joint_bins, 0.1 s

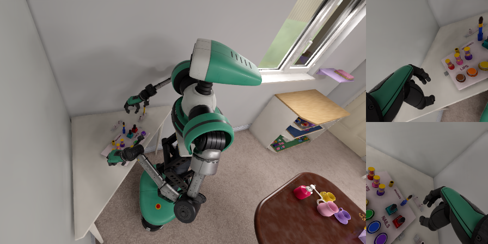R joints -47 62 13 142 17 -58 56, 314 -291 191, 3 -1 -100, 100 -9 3, 32, tips 15 23 124, 24 70 125, 6 70 125, -10 40 66, -21 39 59. L joints 9 37 -42 123 17 -67 28, 374 74 151, 0 -1 -100, -90 43 0, 38, tips 15 -21 125, 24 -73 126, 6 -73 126, -10 -40 66, -21 -39 60. Torso joints 385. Base. Camera 292 571 1019, -28 -66 -70, -96 16 23

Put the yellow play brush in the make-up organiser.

121 108 138 128 127 127 120 84 128 128 128 128 128 128 128 128 128 128 128 128 128 128 128 128 128 128 128 128 128 128 101 128 128 128 128 128 128 128 128 128 128 128 128 128 128 128 128 128 128 128
